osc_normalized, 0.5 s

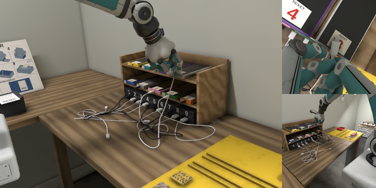R 716 -19 185, 48 3 -88, -13 -99 -10, 16, tips 0 -19 143, -21 7 90, 9 12 146, 14 2 115, 10 -9 116. Base. Camera 165 -794 459, 45 83 -34, 86 -50 -7

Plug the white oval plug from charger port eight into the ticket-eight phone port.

[0.000, -0.002, -0.018, -0.005, 0.009, -0.001, 0.80, 0.000, 0.000, 0.000, 0.000, 0.000, 0.000, 0.000, 0.000, 0.000, 0.000, 0.000, 0.000, 0.000, 0.000, 0.000, 0.000, 0.000, 0.000]
